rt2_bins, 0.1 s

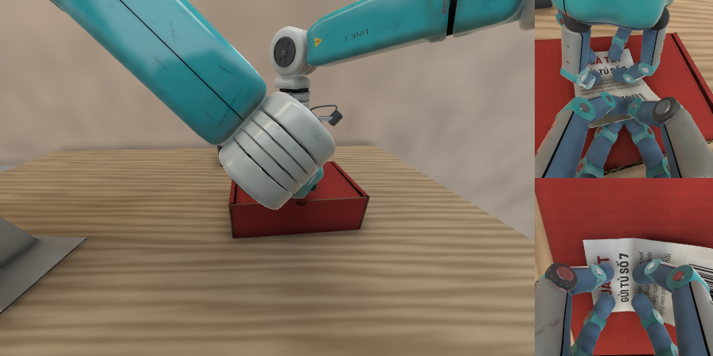R 563 -48 875, 1 0 -100, -77 64 -1, 26, tips 0 -20 123, 19 0 122, 0 19 122, -20 0 123. L 495 -55 894, 83 -22 -51, 27 -65 71, 0, tips 0 6 122, 7 0 121, 0 -6 123, -7 0 122. Base. Head 0 28. Camera 168 0 1061, 88 0 -47, 0 -100 0

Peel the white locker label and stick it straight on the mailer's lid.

0 128 128 127 128 128 128 200 128 128 128 128 128 128 128 128 128 128 128 128 128 128 128 128 128 128 254 128 127 127 126 128 126 128 129 127 134 128 123 128 128 128 128 128
